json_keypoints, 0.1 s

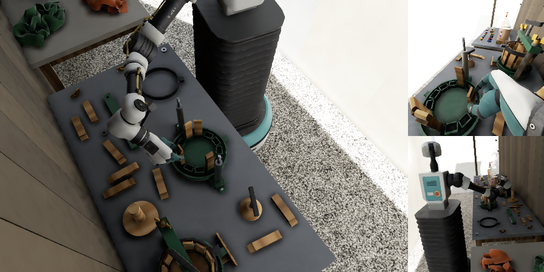R 496 -460 130, -8 56 -83, 98 18 3, 19, tips 15 23 124, 15 69 126, 7 45 62, -10 43 56, -22 41 51. Base. Camera 974 -546 1104, -45 17 -87, 37 93 -1
{"arm": {"points": [505.1, -527.5, 228.9, 476.8, -463.7, 129.3, 515.2, -456.8, 130.5], "thumb": [14.8, 22.6, 124.2], "index": [14.8, 68.8, 125.8], "middle": [6.8, 44.5, 62.4], "ring": [-9.7, 42.9, 55.6], "little": [-22.1, 41.4, 50.6]}, "base": [0.0, 0.0, 0.000]}

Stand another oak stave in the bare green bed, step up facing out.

{"arm": {"points": [505.0, -527.5, 229.1, 477.1, -463.7, 129.5, 514.8, -456.9, 130.6], "thumb": [14.9, 23.0, 124.2], "index": [14.9, 70.2, 125.7], "middle": [6.8, 43.5, 68.0], "ring": [-9.7, 41.4, 59.7], "little": [-21.6, 39.9, 53.6]}, "base": [-0.2, 0.0, 0.000]}
